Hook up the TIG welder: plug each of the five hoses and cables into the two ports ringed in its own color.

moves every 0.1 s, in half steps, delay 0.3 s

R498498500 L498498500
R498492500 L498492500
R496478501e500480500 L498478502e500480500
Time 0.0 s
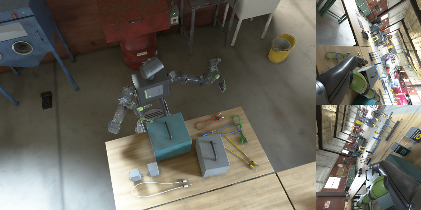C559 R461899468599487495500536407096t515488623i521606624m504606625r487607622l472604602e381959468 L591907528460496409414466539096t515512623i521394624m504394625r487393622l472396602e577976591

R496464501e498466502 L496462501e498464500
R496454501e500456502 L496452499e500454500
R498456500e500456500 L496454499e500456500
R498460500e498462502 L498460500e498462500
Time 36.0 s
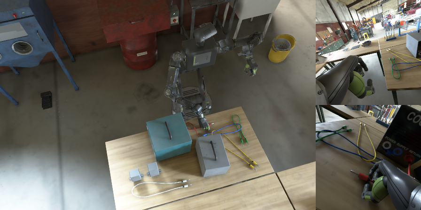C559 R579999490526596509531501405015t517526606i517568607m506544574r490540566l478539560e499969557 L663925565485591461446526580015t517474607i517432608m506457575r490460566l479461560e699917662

hold
Rt500505500i500495500
hold
Ri500495500
Ri500495500
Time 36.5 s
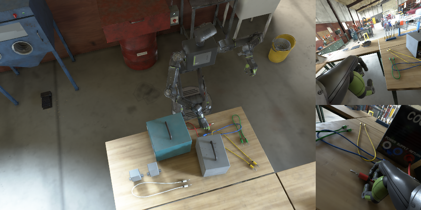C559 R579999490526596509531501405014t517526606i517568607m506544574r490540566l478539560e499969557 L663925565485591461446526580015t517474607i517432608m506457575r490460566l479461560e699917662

hold
Rt500502500i500495500
Rt500503500i500495500
Rt500503500
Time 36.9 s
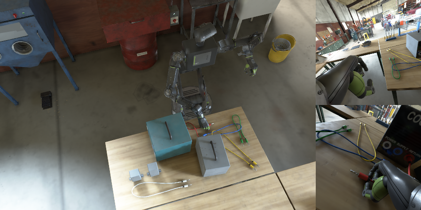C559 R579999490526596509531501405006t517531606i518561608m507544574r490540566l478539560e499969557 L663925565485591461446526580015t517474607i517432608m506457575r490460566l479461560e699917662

R498500502t500503500i500495500
Rt500503500i500495500
Rt501502499i501498499
Rt501510495i502490494m500500498r500500497l501500498
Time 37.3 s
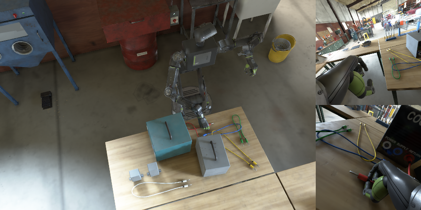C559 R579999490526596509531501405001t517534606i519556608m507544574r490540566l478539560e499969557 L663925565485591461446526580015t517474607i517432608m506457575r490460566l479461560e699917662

Rt502517490i503484489m500500497
Rt503518490i504483489m500500497r500500497l501501497
Rm500500497r500500497
Rt502517490m500500497r500500497l501500498
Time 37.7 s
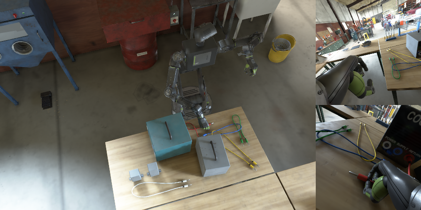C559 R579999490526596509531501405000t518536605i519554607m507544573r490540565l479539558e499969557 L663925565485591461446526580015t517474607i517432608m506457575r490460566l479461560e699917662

Rt502514493i503487492m500500497r500500497l500500498
Rm500500497r500500497l500500498
Rt502516492i503485491m500500497l500500498
Rt502518490i504483489m500500497r500501497l500501498
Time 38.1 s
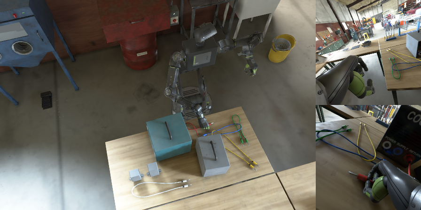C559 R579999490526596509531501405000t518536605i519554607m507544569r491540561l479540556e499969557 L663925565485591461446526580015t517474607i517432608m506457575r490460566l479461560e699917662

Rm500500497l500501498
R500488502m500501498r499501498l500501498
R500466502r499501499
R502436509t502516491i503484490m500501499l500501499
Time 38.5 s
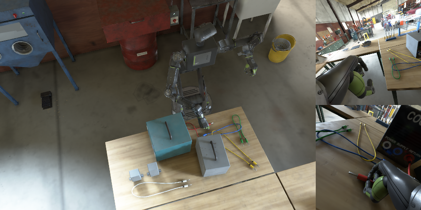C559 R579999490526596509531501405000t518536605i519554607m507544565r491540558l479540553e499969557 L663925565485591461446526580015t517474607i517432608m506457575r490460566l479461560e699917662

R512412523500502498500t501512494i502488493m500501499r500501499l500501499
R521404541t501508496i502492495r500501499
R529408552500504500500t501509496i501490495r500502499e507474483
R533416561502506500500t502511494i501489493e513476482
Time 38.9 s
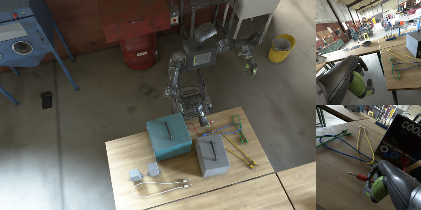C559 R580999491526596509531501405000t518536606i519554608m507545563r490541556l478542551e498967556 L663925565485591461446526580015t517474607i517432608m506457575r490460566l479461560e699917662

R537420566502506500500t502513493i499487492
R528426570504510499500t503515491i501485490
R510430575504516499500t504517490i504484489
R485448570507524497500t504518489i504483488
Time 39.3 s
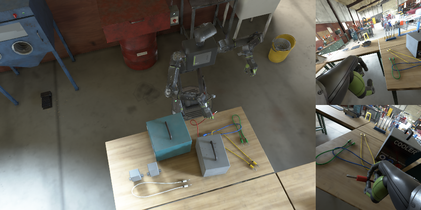C559 R586982503527596508527501404000t516536606i519554608m507546562r490543555l478542550e499962553 L663925565485591461446526580015t517474607i517432608m506457575r490460566l479461560e699917662

R457472555509532498500i504483488
R437494541509536498500
R427508529509536496500
R422516524509536496500e451512521
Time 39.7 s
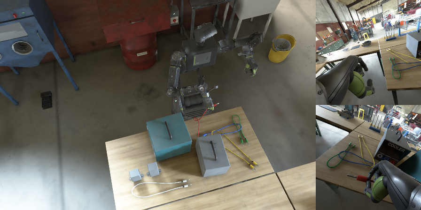C559 R587969518529595507513504401000t516536606i519553608m507545562r490543555l478542550e503960551 L664925565485591461446526580015t517474607i517432608m506457575r490460566l479461560e699917662

R421518522509536496500e437500521
R421520522507536495500e429484519
R421522520507536495500t503516491i503484490e427480521
R424520516507534493500t503512494i503488493e434490528
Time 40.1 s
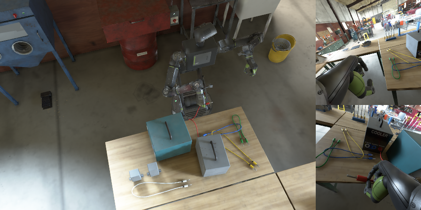C559 R572971524534594504486510402000t516537606i519553608m507545562r490543555l478542550e495963555 L663925565485591461446526580015t517474607i517432608m506457575r490460566l479461560e699917662

R424520512507534493500t503509496i502491495e442500536
R423522508505536493500e446502541
R422524504505536493500
R423524498505536493500
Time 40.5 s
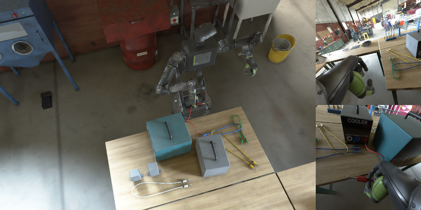C559 R555976527539592499461516409000t516536606i519554608m507545562r490543555l478542550e479961560 L663925565485591461446526580015t517474607i517432608m506457575r490460566l479461560e699917662

R424524494503536494500t503510495i500490494
R422526492503536494500t502509496i499491494
R423526490501536492500
R423528488501536492500t503509496
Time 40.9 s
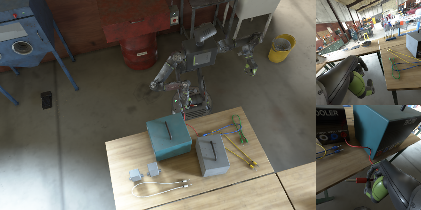C559 R539982527543590492439522424000t516536606i521554609m507545562r490543555l478542550e467961570 L663925565485591461446526580015t517474607i517432608m506457575r490460566l479461560e699917662

R425528486501536492500
R427528486499536492500e462472538
R428528484499536492500e469476535
R436528482499534494500e480490529
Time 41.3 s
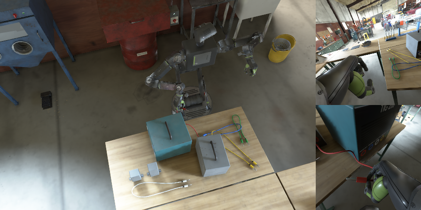C559 R523988523545588481422527443000t515536606i519554609m507545562r490543555l478542550e456958580 L663925565485591461446526580015t517474607i517432608m506457575r490460566l479461560e699917662

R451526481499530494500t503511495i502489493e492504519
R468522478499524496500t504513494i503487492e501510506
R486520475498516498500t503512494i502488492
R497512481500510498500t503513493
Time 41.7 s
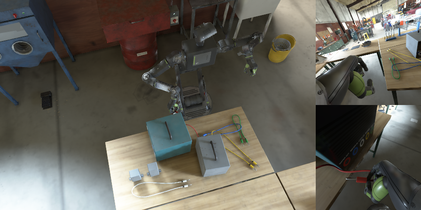C559 R509994519543585470412532464000t515536606i519554609m507545562r490543555l478542550e450954587 L663925565485591461446526580015t517474607i517432608m506457575r490460566l479461560e699917662

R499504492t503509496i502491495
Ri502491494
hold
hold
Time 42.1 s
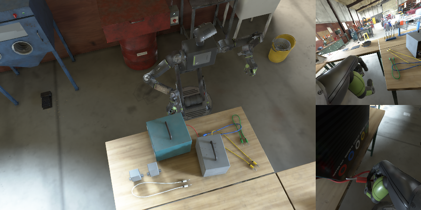C559 R506998514542584465410535474000t515536606i519554609m507545562r490543555l478542550e451957587 L663925565485591461446526580015t517474607i517432608m506457575r490460566l479461560e699917662

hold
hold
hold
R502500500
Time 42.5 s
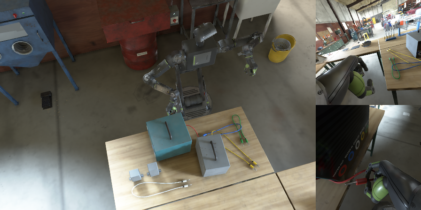C559 R506998514542584465410534474000t515536606i525553608m507545562r490543555l478542550e451957587 L663925565485591461446526580015t517474607i517432608m506457575r490460566l479461560e699917662

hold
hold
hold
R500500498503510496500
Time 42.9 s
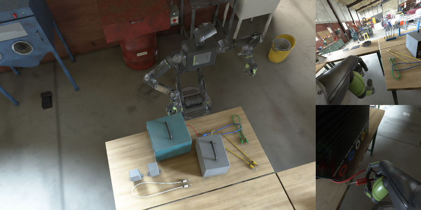C559 R506998514542584465410534474000t515536606i525552608m507545562r490543555l478542550e452957587 L663925565485591461446526580015t517474607i517432608m506457575r490460566l479461560e699917662

R499502494505522493500
R500504490507528493500
R500504490509528494500
R499504492509528494500
R499502492507528493500
